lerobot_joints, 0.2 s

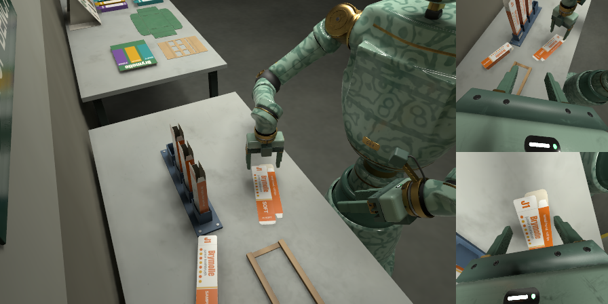R joints 40 34 -43 110 101 -139 48, 424 -197 58, -1 0 -100, -82 57 0, 85. L joints 85 57 -71 102 134 -70 -38, 514 160 288, 15 -74 -66, -98 -1 -21, 55. Torso joints 334. Base. Camera 983 353 847, -44 -58 -68, -79 62 -2
{"right_j1.pos": 39.6, "right_j2.pos": 33.5, "right_j3.pos": -43.3, "right_j4.pos": 110.2, "right_j5.pos": 101.4, "right_j6.pos": -138.8, "right_j7.pos": 47.8, "right_grip.pos": 78, "left_j1.pos": 84.8, "left_j2.pos": 56.9, "left_j3.pos": -71.5, "left_j4.pos": 101.8, "left_j5.pos": 134.2, "left_j6.pos": -70.4, "left_j7.pos": -37.6, "left_grip.pos": 50, "t1.pos": 333.9, "forward.pos": 0.0, "left.pos": 0.0, "turn_left.pos": 0.0}

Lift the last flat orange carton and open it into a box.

{"right_j1.pos": 39.6, "right_j2.pos": 33.6, "right_j3.pos": -43.3, "right_j4.pos": 110.4, "right_j5.pos": 101.5, "right_j6.pos": -138.9, "right_j7.pos": 47.9, "right_grip.pos": 78, "left_j1.pos": 84.8, "left_j2.pos": 56.9, "left_j3.pos": -71.4, "left_j4.pos": 102.1, "left_j5.pos": 134.2, "left_j6.pos": -70.3, "left_j7.pos": -37.5, "left_grip.pos": 50, "t1.pos": 333.9, "forward.pos": 19.2, "left.pos": 25.5, "turn_left.pos": 0.2}
